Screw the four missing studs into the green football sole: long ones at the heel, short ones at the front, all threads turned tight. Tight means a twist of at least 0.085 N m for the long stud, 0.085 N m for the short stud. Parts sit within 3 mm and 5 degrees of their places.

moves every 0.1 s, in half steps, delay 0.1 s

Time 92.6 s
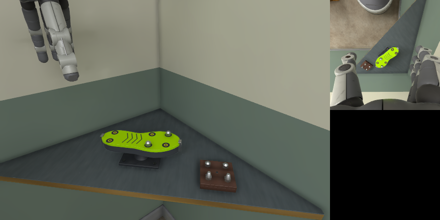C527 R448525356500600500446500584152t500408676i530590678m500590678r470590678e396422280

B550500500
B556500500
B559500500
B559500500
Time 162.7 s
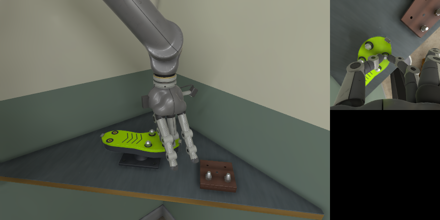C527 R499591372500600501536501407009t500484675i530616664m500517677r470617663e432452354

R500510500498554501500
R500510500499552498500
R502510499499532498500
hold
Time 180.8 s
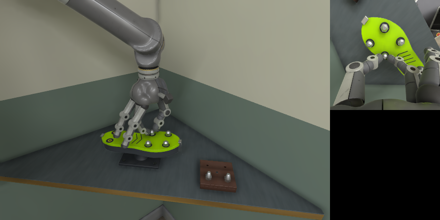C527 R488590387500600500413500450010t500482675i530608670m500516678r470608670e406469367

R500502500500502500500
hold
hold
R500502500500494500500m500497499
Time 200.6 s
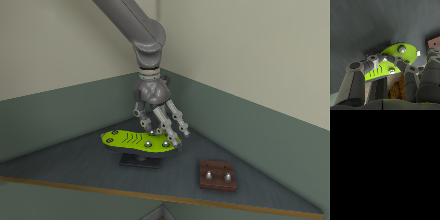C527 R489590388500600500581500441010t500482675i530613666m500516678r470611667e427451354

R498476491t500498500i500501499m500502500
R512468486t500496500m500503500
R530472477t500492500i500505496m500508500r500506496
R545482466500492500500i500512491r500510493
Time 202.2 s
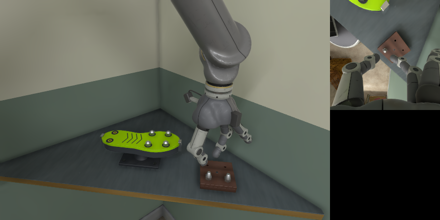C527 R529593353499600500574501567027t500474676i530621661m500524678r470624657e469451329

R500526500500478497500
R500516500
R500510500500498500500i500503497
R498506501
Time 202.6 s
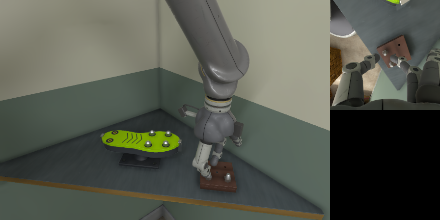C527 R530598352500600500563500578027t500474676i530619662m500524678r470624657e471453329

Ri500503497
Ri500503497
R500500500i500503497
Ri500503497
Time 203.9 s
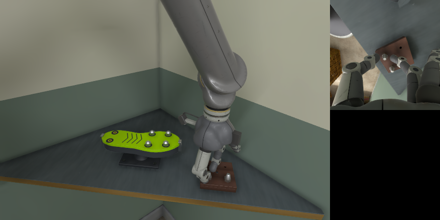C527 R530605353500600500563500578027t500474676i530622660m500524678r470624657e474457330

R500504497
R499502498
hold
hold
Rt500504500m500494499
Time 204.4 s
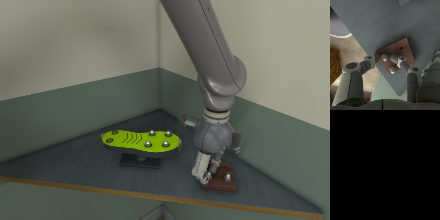C527 R529605353500600500563500578027t500474676i530624657m500524678r470624657e474457330

hold
Rt500504500m500495500
Rt500504500m500496500
Rt500504500m500496500
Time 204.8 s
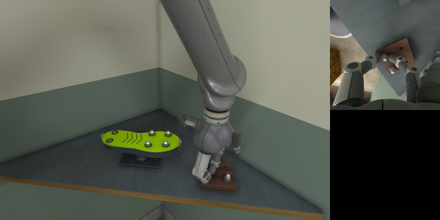C527 R529605353500600500563500578017t500478676i530624657m500518678r470624657e474457330

Rt500504500m500495500
Rt500504500m500495500
Rt500500501m500499500
Rt500502499i500497503m500496498r500498501
Ri500494505r500496504
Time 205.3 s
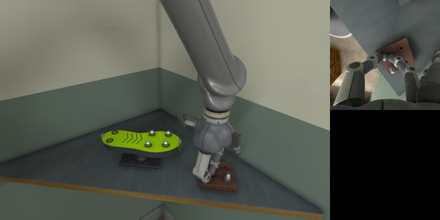C527 R530605353500600500563500578011t500481676i530624657m500515678r470623658e474457330

Rt500504498i500493506m500495498r500494505
Rt500504499i500492506r500492506
Ri500493505
Ri500494504r500494504
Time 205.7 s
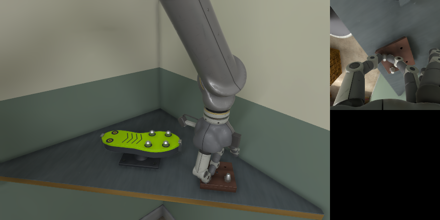C527 R530605353500600500563500578010t500481676i530615665m500515678r470615665e474457330

hold
R500498500i500498502r500497502
R500496500
R500488500
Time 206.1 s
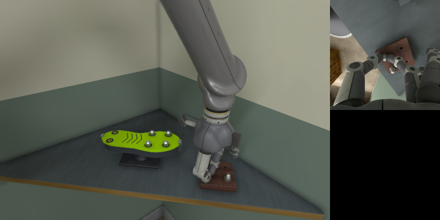C527 R530605353500600500563500578010t500481676i530612667m500515678r470612667e474457330

R500480500
R500472500500496500500
R500466500500492500500
R500456500500482500500
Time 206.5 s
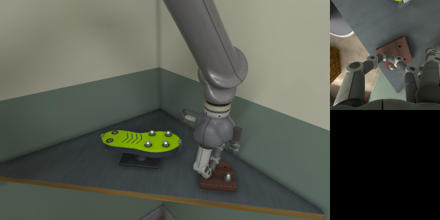C527 R530599353500600500561500579010t500481676i530611668m500515678r470611667e472453329

R500448500500468500500
R491442502498454501500
R479440506498440501500
R459448516500426500500
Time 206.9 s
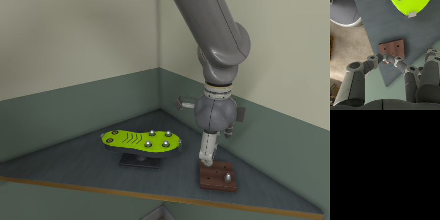C527 R527587353500600500530500595010t500481676i530611668m500515678r470611667e468445322

R437464523500412500500
R419482529498404501500
R407494533498400501500
R403500534498398501500e472478493
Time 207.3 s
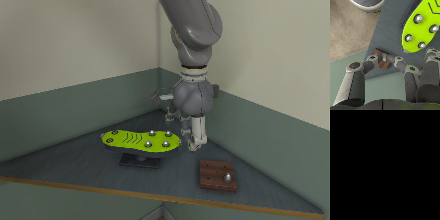C527 R510581359500600500458500591010t500481676i530611668m500515678r470611667e462437317

R401500535500398500500e473482498
R399500536501400502500e478484497
R398500535500398503500
R398500535498400501500
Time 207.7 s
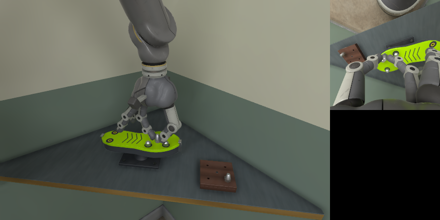C527 R488581367500600500406500533010t500481676i530611668m500515678r470611667e456433317

R401500535500402500500
R405500534501410502500
R413500531501422502500
R424502525500436500500
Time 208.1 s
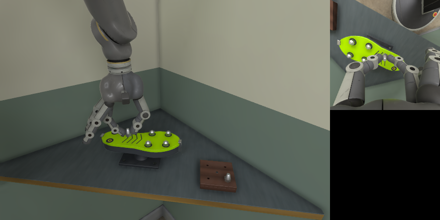C527 R467581375500600500407501464010t500481676i530611668m500515678r470611667e452432319

R434504522498450501500
R450508517500464503500
R468512511501478502500
R482514506501488502500
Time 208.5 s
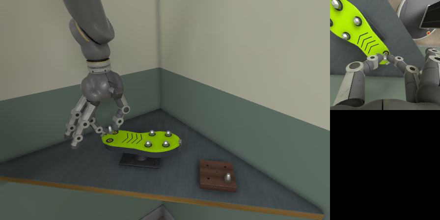C527 R455583379500600500422500438010t500481676i530611668m500515678r470611667e451433322

R493512500
R500508500
hold
hold
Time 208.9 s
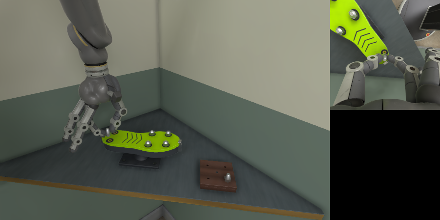C527 R454585379500600500423500436010t500481676i530611668m500515678r470611667e451434323

R500500500
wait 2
R500506500
R500512500
R500514500
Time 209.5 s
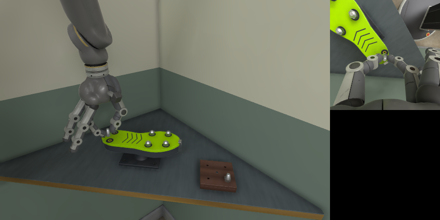C527 R454586379500600500423500436010t500481676i530611668m500515678r470611667e452435324

R500512500
R500510500
R502508499
R502506499
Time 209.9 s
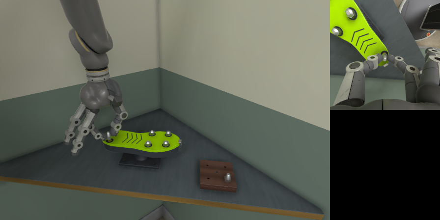C527 R454589379500600500423500436010t500481676i530611668m500515678r470611667e453436326

R500506500
hold
R500502500
hold
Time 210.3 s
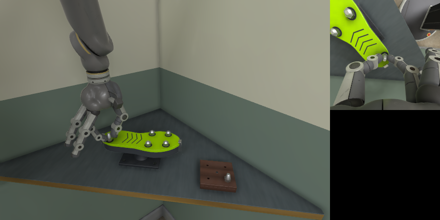C527 R454590379500600500423500436010t500481676i530611668m500515678r470611667e453437326

hold
R498502501500516500500
R498502501500536500500
R498502501500556500500
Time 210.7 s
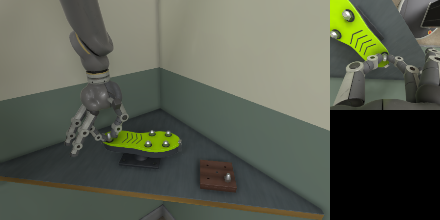C527 R454590379500600500415500447010t500481676i530611668m500515678r470611667e452436327

R500504500500572500500e469496516
R500504500500588500500
R500504503500600500500
R498504501500606500500
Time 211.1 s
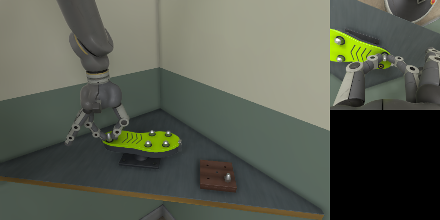C527 R454590379500600500400500509010t500482676i530611668m500515678r470611667e445435330

R500504500500606500500
R500504500500606500500
R500504500498606501500
R500504500498606501500
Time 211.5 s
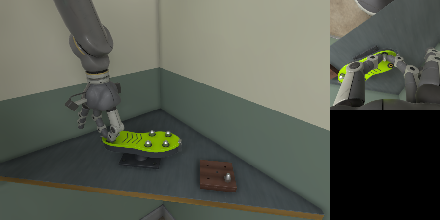C527 R454590379500600500439500579010t500482676i530611668m500515678r470611667e438435333

R500504500500606500500
R500504500500606500500
R500504500500606500500e459504521
R499504498500606500500
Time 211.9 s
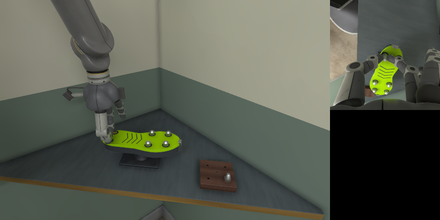C527 R455590379500600500516500599010t500482676i530611668m500515678r470611667e430435337

R499502498500606500500
R499502498500606500500
R499502498500606500500
R499502498500606500500
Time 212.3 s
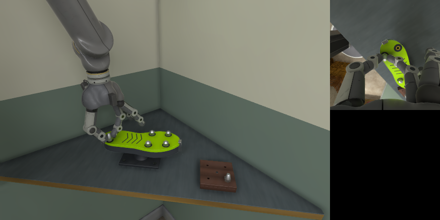C527 R455590379500600500583500556010t500482676i530611668m500515678r470611667e421436340

R499502498500606500500
R497502500498606501500
R497504500498606501500
R497504500500606500500e449520521
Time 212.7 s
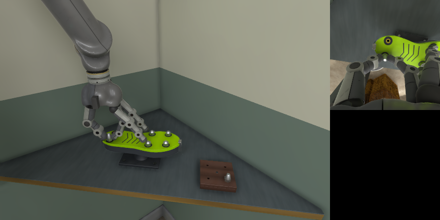C527 R455590379500600500598500479010t500482676i530611668m500516678r470611667e412439344

R497504500500606500500
R497502500500606500500
R497504500500606500500
R497504500500606500500
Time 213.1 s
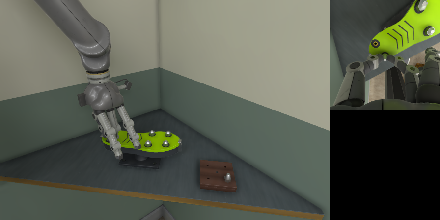C527 R455590379500600500552500414010t500482676i530611668m500516678r470611667e401444349

R497502500500606500500
R497504500500606500500
R498504501500598500500
R498502501500560500500e465528514
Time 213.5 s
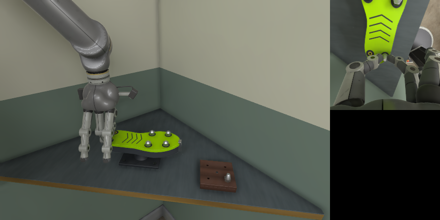C527 R455590379500600500475500403010t500482676i530611668m500516678r470611667e390450352

R498502501500520500500
hold
hold
R500500500
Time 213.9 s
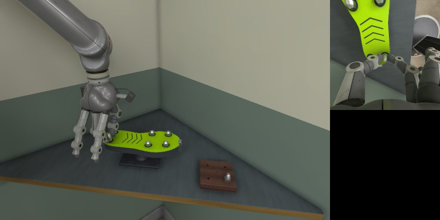C527 R455590379500600500467500406010t500482676i530611668m500516678r470611667e388452353

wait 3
R498502501500498500500t500502499m500497499
R498502501500492500500t500501500m500499500
R498502501500478500500t500499500m500501500
R498502501500464500500t500497500m500503500
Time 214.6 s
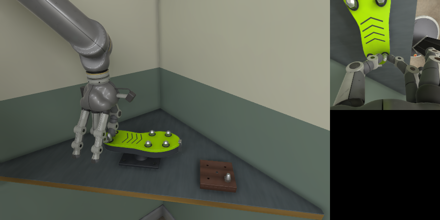C527 R454590379500600500472500404011t500482676i530611668m500516678r470611667e389451353

R498502501500446500500t500496500m500504500
R500502500500428500500t500495500i500502498m500505500r500502498
R500500500500412500500t500496500i500508494r500508495
R500498497500402500500i500510492r500510493
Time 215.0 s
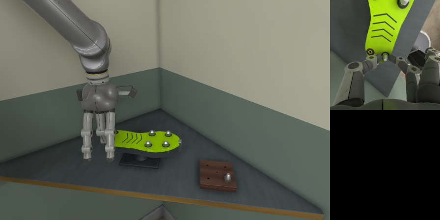C527 R454590379500600500519500402020t500477676i530612667m500521678r470612666e397446350

R500498497500398500500i500509493r500509493
R500500500498396501500i500506495
R500500500498398501500i500504497r500505496
R500500500501398502500
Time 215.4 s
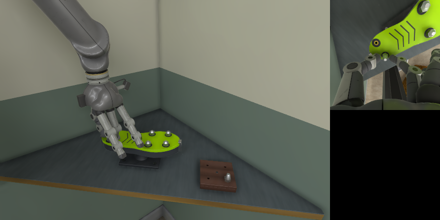C527 R454590379500600499584499446023t500476676i530623659m500522678r470620661e408440346

R502500499501398502500i500501499
R502498499500396500500
R500500500500396500500
R500500500500398500500i500501499e535492486
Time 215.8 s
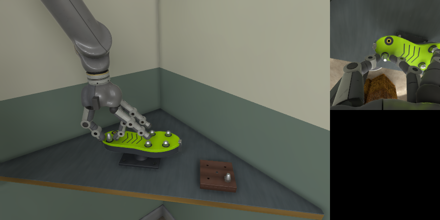C527 R454590379500600500597500523023t500476676i530624658m500522678r470624657e418437342

R502500499500398500500
R500500500500396500500
R500498500500398500500
R500498500498398501500
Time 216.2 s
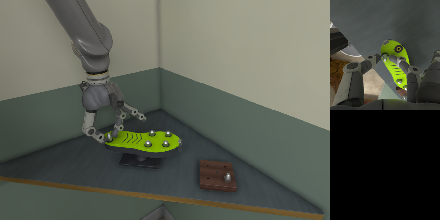C527 R454590379500600500550499586023t500476676i530625657m500522678r470625657e426435338

R500500500498398501500
R500500500500398500500
R500498500500396500500
R500498500500396500500
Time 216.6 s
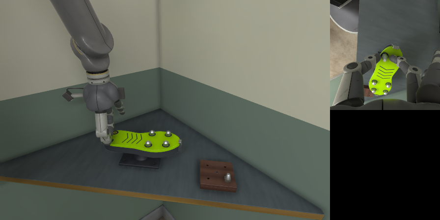C527 R454590379500600500472500596023t500476676i530625657m500522678r470625657e435435335

R500500500500398500500e532502489
R502502499500398500500
R500502500500398500500
R500500500498398501500
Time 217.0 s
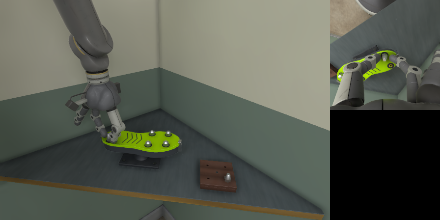C527 R454590379501600500411500546023t500476676i530625657m500522678r470625657e442435332

R500500500498398501500
R500500500500406500500e528504487
R500500500501442502500
hold
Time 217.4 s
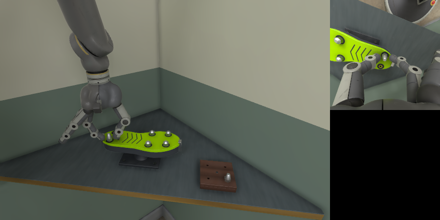C527 R454590379500600500403500475023t500476676i530625657m500522678r470625657e449436329

R500500500500498500500
hold
R500500500500502500500t500504500m500496500
R500500500500504500500t500505500m500495500
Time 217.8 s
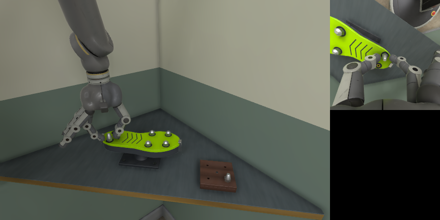C527 R454590379500600500404500472023t500476676i530625657m500522678r470625657e449436329

R500500500500506500500t500505500
R500500500500510500500t500505500m500495500
R500500500500518500500t500505500m500495500
R500500500500538500500t500499500m500499500
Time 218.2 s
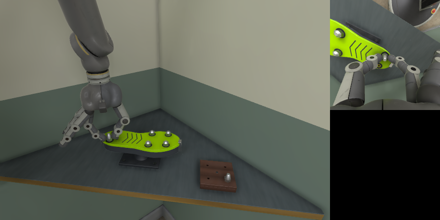C527 R454590379500600500402500478013t500481676i530625657m500517678r470625657e448436329

R499500498500562500500t500503498i500498502m500496498r500498501
R499502498500584500500i500493506m500495497r500495504
R502502499500598500500t500505498i500493506m500495498r500493506e462496516
R502500499500604500500i500493506r500493506
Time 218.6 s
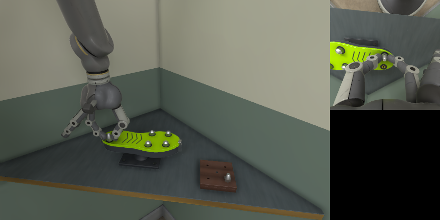C527 R454590379500600500405500531012t500481676i530621660m500516678r470621660e442435332

R499500498500606500500t500504499i500493505r500492506
R499500498500608500500i500496503
R499500498500606500500r500495504
R499500498500606500500i500497502r500495503
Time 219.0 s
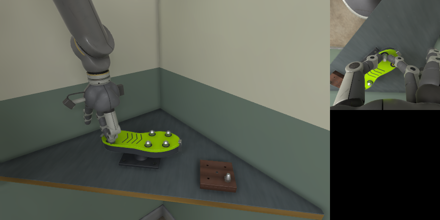C527 R455590379500600500459500591011t500481676i530614666m500516678r470613666e434435335

R499500498500606500500
R497500500500606500500r500499501
R497500500500606500500i500497502r500499500
R497498500498606501500e456506518
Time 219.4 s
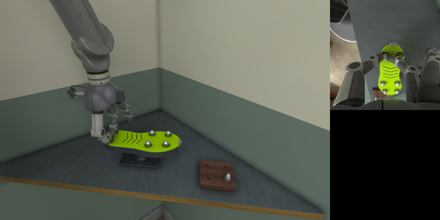C527 R455590379500600500540500592011t500481676i530611668m500516678r470610669e426436339

R497498500498604501500
R497498500500604500500
R499498498500606500500
R500500500500606500500
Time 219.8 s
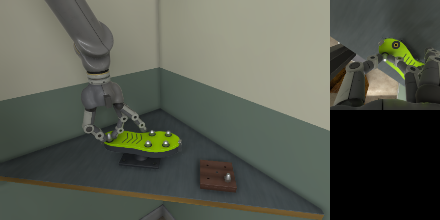C527 R455590379500600500595500533011t500482676i530609669m500517678r470607669e417437342

R498502501500606500500i500499500m500494498
R497500500500606500500
R499502498499606498500i500499500e444522522
R500502500499604498500
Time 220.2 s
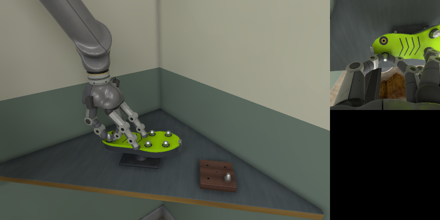C527 R454590379500600500588500452011t500482675i530608669m500517678r470608669e407441347

R498502501500606500500
R499502498500606500500
R499500498500606500500
R497502500500606500500
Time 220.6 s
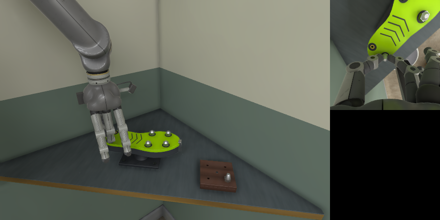C527 R454590379500600500524500403011t500482675i530608669m500517678r470608669e396447351

R498502501500598500500e447540520
R500500500500560500500
hold
hold
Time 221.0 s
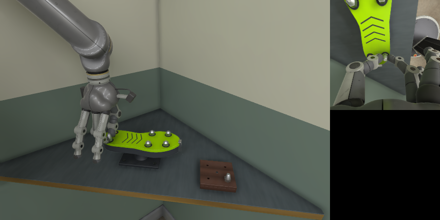C527 R454590379500600500466500406011t500482675i530608669m500517678r470608669e388452353

hold
R497500500500496500500t500502500m500495499
R498500501500490500500t500501500m500498500
R500500500500478500500t500499500m500501500
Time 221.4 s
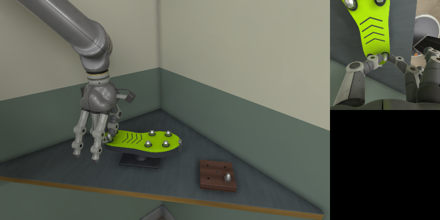C527 R454590379500600500468500405011t500482676i530608669m500517678r470608669e389452353

R500500500500464500500t500498500m500502500
R500500500500446500500t500496500m500503500
R502500499500428500500t500495500m500504500
R500500497500410500500
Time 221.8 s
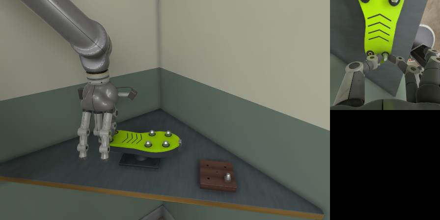C527 R454590379500600500502500400017t500479676i530608669m500519679r470608669e395448351

R499500498500400500500i500508495r500508495
R500500500500396500500i500511492r500511493
R502500499500394500500t500499500i500511492r500511493
R502498499500394500500i500508494r500508494
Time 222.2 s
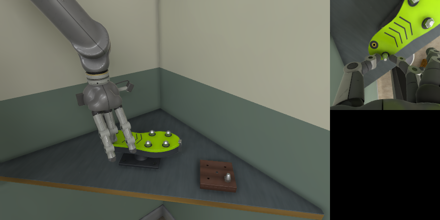C527 R454590379500600500572500431022t500476676i530616664m500522678r470616664e406441347

R500498500500394500500i500505496
R500500500500394500500i500504497r500502498
R500500500500394500500r500505496
R500500500500394500500i500502498
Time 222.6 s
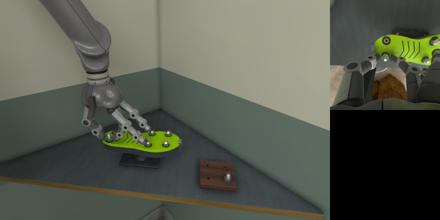C527 R454590379500600500600500507022t500476676i530623658m500522678r470620661e416437343

R500498500500396500500
R502500499498396501500e536494488
R502500499498396501500
R500500500500394500500
